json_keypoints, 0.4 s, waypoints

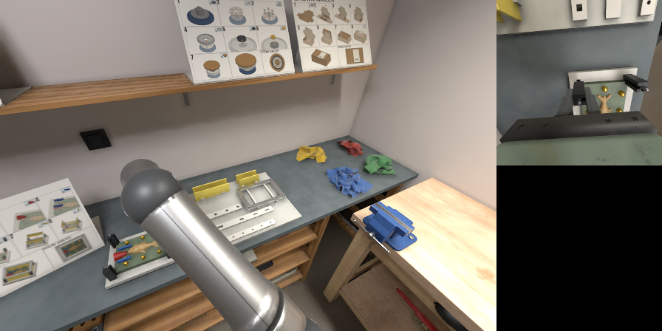R 616 219 962, -1 1 -100, -100 -1 1, 21. Base. Camera 12 114 1604, 73 -33 -60, -41 -91 0
{"arm": {"points": [617.3, 217.9, 1082.1, 636.8, 218.8, 961.9, 595.4, 218.4, 962.3]}, "base": [0.0, 0.0, 0.000]}

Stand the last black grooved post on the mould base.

{"arm": {"points": [618.1, 218.9, 1074.9, 627.3, 219.7, 954.8, 606.8, 219.8, 955.0]}, "base": [0.0, 0.1, 0.000]}
